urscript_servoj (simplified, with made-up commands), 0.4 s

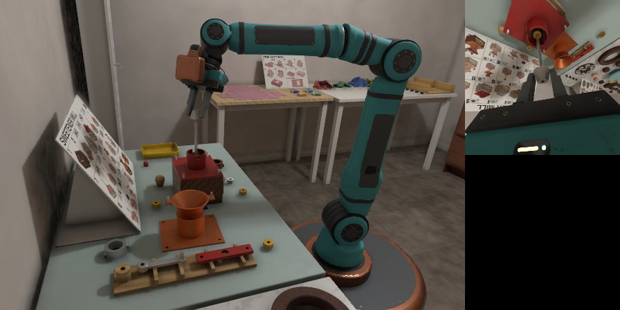R joints 26 -9 100 27 76 -66, 603 -150 260, 40 30 -87, -60 80 -1, 30. Base. Camera 957 650 506, -47 -79 -39, -87 50 4
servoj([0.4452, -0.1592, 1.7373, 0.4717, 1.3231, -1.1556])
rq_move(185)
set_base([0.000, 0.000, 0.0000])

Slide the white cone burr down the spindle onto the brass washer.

servoj([0.4456, -0.1603, 1.7577, 0.4744, 1.3060, -1.1654])
rq_move(207)
